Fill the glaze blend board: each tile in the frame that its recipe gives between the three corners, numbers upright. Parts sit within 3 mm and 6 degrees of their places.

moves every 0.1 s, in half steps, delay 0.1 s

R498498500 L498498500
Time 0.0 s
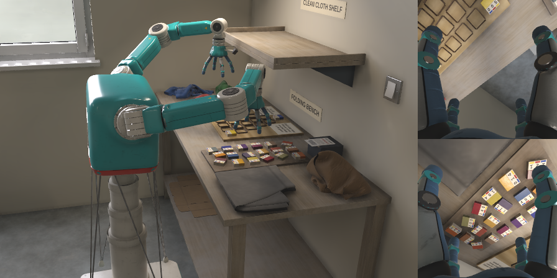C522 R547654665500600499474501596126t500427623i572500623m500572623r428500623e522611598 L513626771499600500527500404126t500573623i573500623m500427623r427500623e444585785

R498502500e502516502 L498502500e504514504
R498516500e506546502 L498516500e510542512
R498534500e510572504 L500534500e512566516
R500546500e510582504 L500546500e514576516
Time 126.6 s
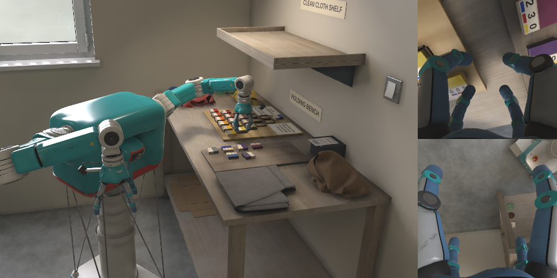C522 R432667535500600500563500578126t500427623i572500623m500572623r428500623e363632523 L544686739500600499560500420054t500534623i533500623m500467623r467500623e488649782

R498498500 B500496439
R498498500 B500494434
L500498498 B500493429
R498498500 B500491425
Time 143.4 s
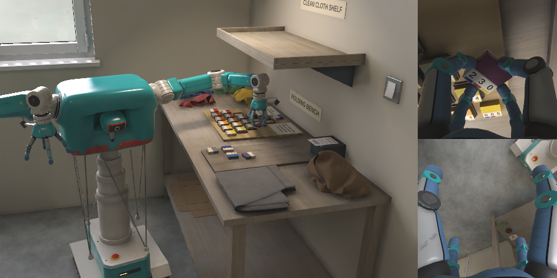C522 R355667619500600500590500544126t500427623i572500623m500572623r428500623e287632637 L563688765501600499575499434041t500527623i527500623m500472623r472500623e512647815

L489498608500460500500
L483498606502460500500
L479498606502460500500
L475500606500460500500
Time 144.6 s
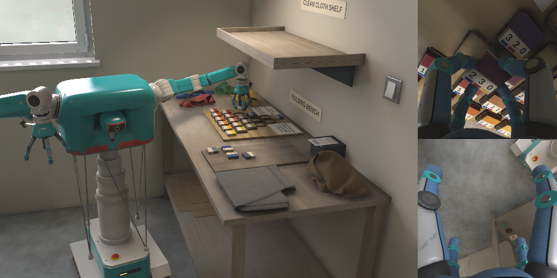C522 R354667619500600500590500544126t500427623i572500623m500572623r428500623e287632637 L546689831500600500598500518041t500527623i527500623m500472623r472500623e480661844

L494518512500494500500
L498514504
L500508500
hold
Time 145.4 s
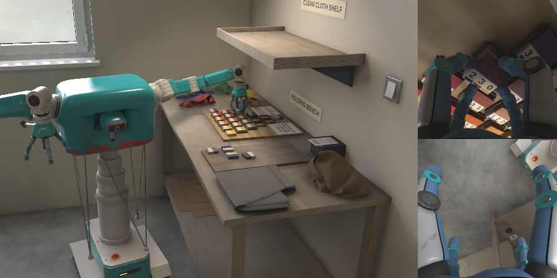C522 R354667619500600500590500544126t500427623i572500623m500572623r428500623e287632637 L545693834500600500597500523041t500527623i527500623m500472623r472500623e477663845

L500508502
L500512502500502502500
L500512500
L500510500500500500500
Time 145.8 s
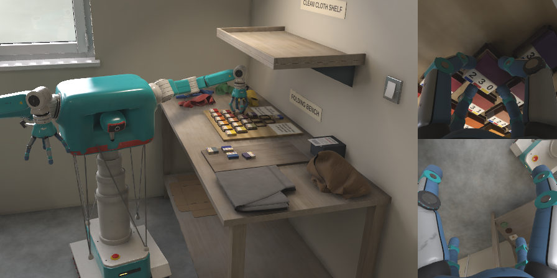C522 R354667619500600500590500544126t500427623i572500623m500572623r428500623e287632637 L544695835500600500597500522041t500527623i527500623m500472623r472500623e476664845

L500506500
L500502500
hold
hold
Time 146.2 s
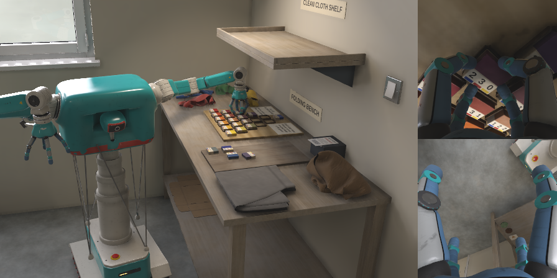C522 R355667619500600500590500544126t500427623i572500623m500572623r428500623e287632637 L545697835500600500597500522041t500527623i527500623m500472623r472500623e476665845

hold
L500500500t500495499i493500498m500508498r507500498
Lt500501500i499500500m500501500r501500500
Lt500501500i501500500m500498500r499500500
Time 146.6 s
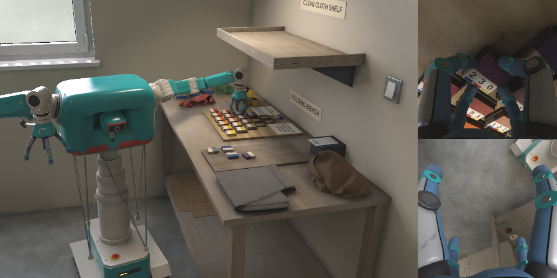C522 R355667619500600500590500544126t500427623i572500623m500572623r428500623e287632637 L545698834500600500597500522042t500528623i528500623m500472623r472500623e476665844

L500494500t500503500i503500500m500497500r497500500
L500482500t500503500i504500500m500496500r496500500
L500470498t500504500
L508464484i503500500m500497500
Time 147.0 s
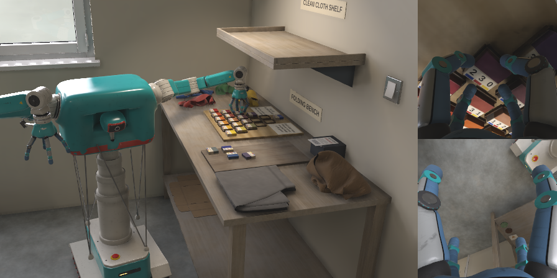C522 R355667619500600500590500544126t500427623i572500623m500572623r428500623e287632637 L545695834500600500597500522049t500531623i531500623m500469623r469500623e476664845

L518464466t500502500i502500500
L529474444i502500500r499500500
L535482424500498500500t500501500r499500500
L539490408
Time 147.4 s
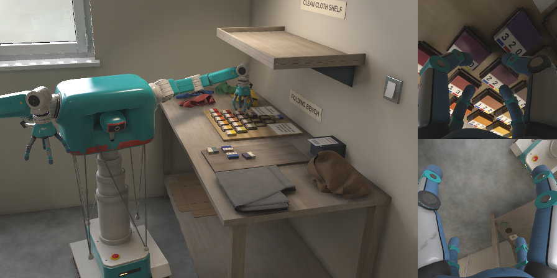C522 R354667619500600500590500544126t500427623i572500623m500572623r428500623e287632637 L550689825500600500597500523053t500533623i533500623m500467623r467500623e482660842

L539496400
L535498396e550476465
L529496396500498500500e548468463
L521496396
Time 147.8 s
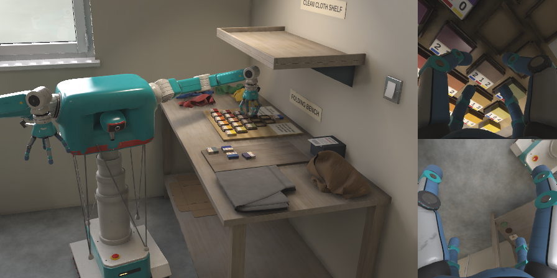C522 R355667619500600500590500544126t500427623i572500623m500572623r428500623e287631637 L558688803500600500597500523054t500534623i534500623m500467623r467500623e494657835

L515498394
L507498392498498498500
L499498392
L491496394
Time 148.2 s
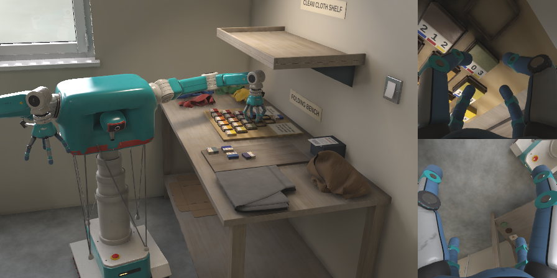C522 R355667619500600500590500544126t500427623i572500623m500572623r428500623e287631637 L561689779500600500597500525054t500534623i534500623m500467623r467500623e505652825

L481496394
L471496396498498500500
L463496400
L453498403
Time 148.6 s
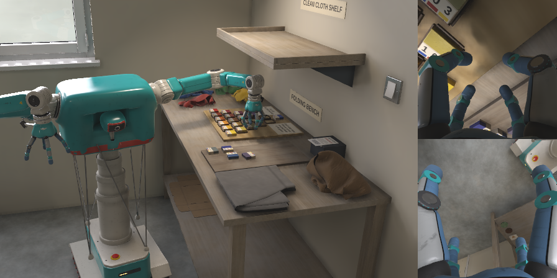C522 R355667619500600500590500544126t500427623i572500623m500572623r428500623e287631637 L555688753500600500597500526054t500534623i534500623m500467623r467500623e514643812

L445498407500498502500
L437496413
L431496417
L425496423498498500500
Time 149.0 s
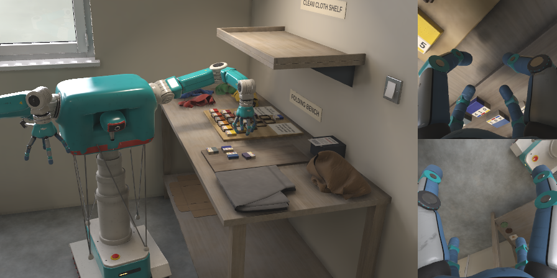C522 R355667619500600500590500544126t500427623i572500623m500572623r428500623e287631637 L543688735500600501596500527054t500534623i534500623m500467623r467500623e516635803

L421496427
L417498431
L415498435e493452440
L417498443e491460442
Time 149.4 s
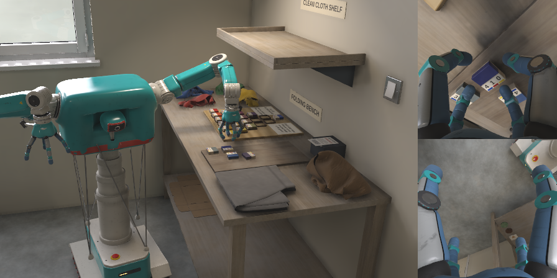C522 R355668619500600500590500544126t500427623i572500623m500572623r428500623e287631637 L526689719500600500596500528054t500534623i534500623m500467623r467500623e516622791

L421500451498498500500e489462446
L434502463e491470454
L452506475
L472510486500500502500
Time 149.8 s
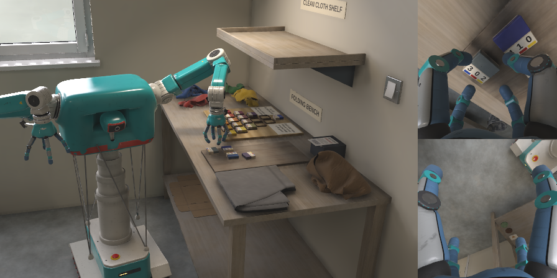C522 R354667619500600500590500544126t500427623i572500623m500572623r428500623e287632637 L510689709501600500596500529054t500534623i534500623m500467623r467500623e514614779

L484510492
hold
L498500502
L500498502
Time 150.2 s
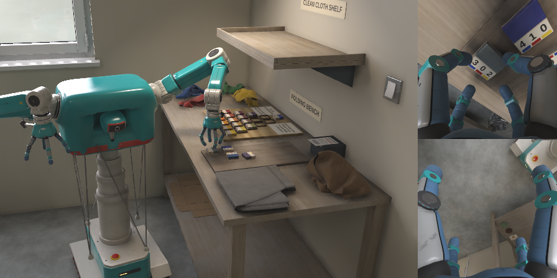C522 R355668619500600500590500544126t500427623i572500623m500572623r428500623e287632637 L507691707500600500596500529054t500534623i534500623m500467623r467500623e513612774

hold
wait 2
L500510502500498500500
L500522500
L500528500
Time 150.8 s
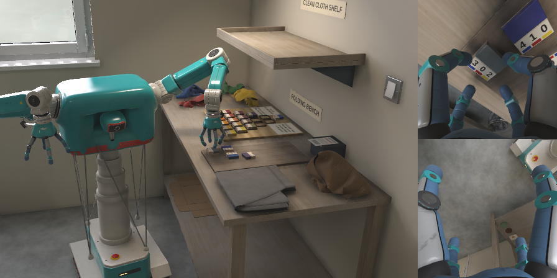C522 R355667619500600500590500544126t500427623i572500623m500572623r428500623e287632637 L507693707500600500596500529054t500534623i534500623m500467623r467500623e513612774

L500526502t500496500i496500500m500505500r504500500
L500518502t500495500i495500500m500506500r505500500
L500510502t500495500i495500500
Lt500495500i495500500m500506500r505500500
